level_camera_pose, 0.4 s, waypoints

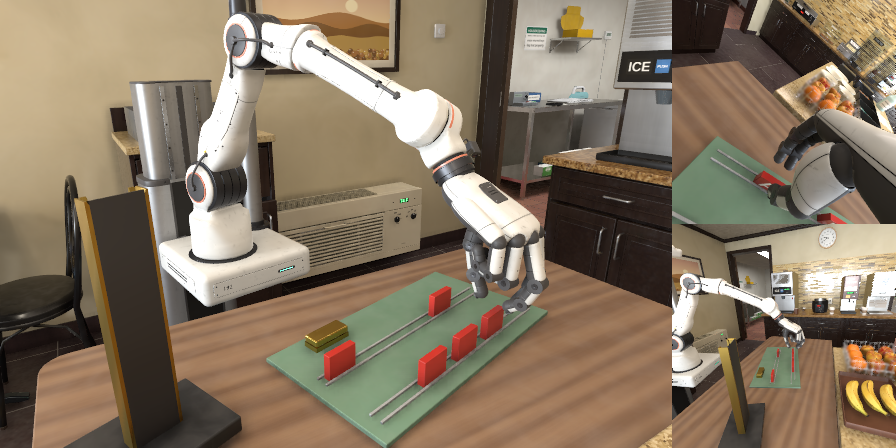R 250 340 656, 0 100 1, 68 1 -73, 33, tips 21 39 177, 34 94 178, 9 94 178, -14 57 94, -31 55 84. Camera 421, -1 32 95, 100 2 0
R563585414500600501568501427033t500500500i500500500m500500500r500500500l500500500

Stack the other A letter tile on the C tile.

R562585414500600501568500427033
